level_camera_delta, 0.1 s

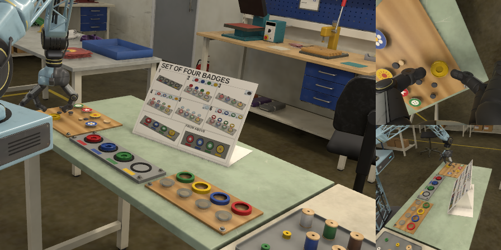R -472 576 1628, 0 100 -1, -99 -1 -14, 55, tips 0 -40 163, 30 125 157, 0 38 165, -30 124 157. Camera 615, 3 34 94, 100 -9 0

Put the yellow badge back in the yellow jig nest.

R494503506501500500500t500500499i500499500m500500500r500500500
